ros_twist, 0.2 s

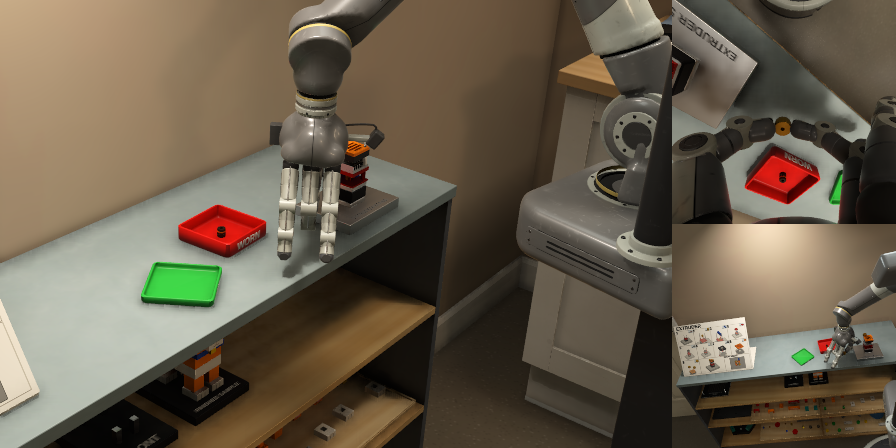R 399 348 40, 1 1 -100, -72 70 0, 15, tips 0 -22 158, 30 111 168, 0 17 161, -30 104 172. Camera -645 1317 757, 64 -63 -45, -68 -73 6

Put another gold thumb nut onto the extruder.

twist: {linear: {x: 0.005, y: -0.025, z: 0.144}, angular: {x: 0.00, y: 0.00, z: 0.00}}
gripper: {position: 0.000}
thumb: {thumb_x: 0.000, thumb_y: 0.000, thumb_z: 0.000}
index: {index_x: 0.000, index_y: 0.000, index_z: 0.000}
middle: {middle_x: 0.000, middle_y: 0.000, middle_z: 0.000}
ring: {ring_x: 0.000, ring_y: 0.000, ring_z: 0.000}
